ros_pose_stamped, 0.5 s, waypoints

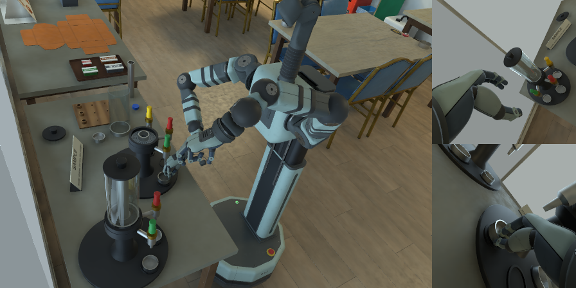R 446 -110 781, 19 1 -98, 98 -1 19, 0, tips 14 33 105, 21 44 106, 6 44 106, -9 36 47. L 571 275 1287, -1 0 -100, -93 37 1, 55, tips 13 -5 104, 20 -73 105, 6 -73 106, -8 -34 55. Base. Camera 929 827 1939, -45 -60 -66, -87 47 16
right_pose: {position: {x: 0.4457, y: -0.1100, z: 0.7810}, orientation: {x: 0.706, y: 0.702, z: 0.072, w: 0.062}}
right_gripper: {position: 0.0000}
right_thumb: {thumb_x: 0.0135, thumb_y: 0.0335, thumb_z: 0.1050}
right_index: {index_x: 0.0211, index_y: 0.0435, index_z: 0.1060}
right_middle: {middle_x: 0.0060, middle_y: 0.0437, middle_z: 0.1060}
right_ring: {ring_x: -0.0091, ring_y: 0.0361, ring_z: 0.0465}
left_pose: {position: {x: 0.5706, y: 0.2749, z: 1.2865}, orientation: {x: 0.562, y: -0.827, z: -0.001, w: 0.005}}
left_gripper: {position: 0.0550}
left_thumb: {thumb_x: 0.0127, thumb_y: -0.0052, thumb_z: 0.1045}
left_index: {index_x: 0.0202, index_y: -0.0728, index_z: 0.1054}
left_middle: {middle_x: 0.0057, middle_y: -0.0729, middle_z: 0.1056}
left_ring: {ring_x: -0.0084, ring_y: -0.0338, ring_z: 0.0554}
base: {forward: 0.0000, left: 0.0000, turn_left: 0.000}

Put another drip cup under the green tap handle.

right_pose: {position: {x: 0.4457, y: -0.1104, z: 0.7718}, orientation: {x: 0.706, y: 0.702, z: 0.072, w: 0.062}}
right_thumb: {thumb_x: 0.0171, thumb_y: 0.0569, thumb_z: 0.0946}
right_index: {index_x: 0.0174, index_y: 0.0340, index_z: 0.1018}
right_middle: {middle_x: 0.0037, middle_y: 0.0291, middle_z: 0.0970}
right_ring: {ring_x: -0.0086, ring_y: 0.0357, ring_z: 0.0469}
left_pose: {position: {x: 0.5706, y: 0.2747, z: 1.2865}, orientation: {x: 0.562, y: -0.827, z: -0.001, w: 0.005}}
left_gripper: {position: 0.0555}
left_thumb: {thumb_x: 0.0126, thumb_y: -0.0053, thumb_z: 0.1045}
left_index: {index_x: 0.0201, index_y: -0.0728, index_z: 0.1054}
left_middle: {middle_x: 0.0056, middle_y: -0.0730, middle_z: 0.1056}
left_ring: {ring_x: -0.0084, ring_y: -0.0340, ring_z: 0.0550}
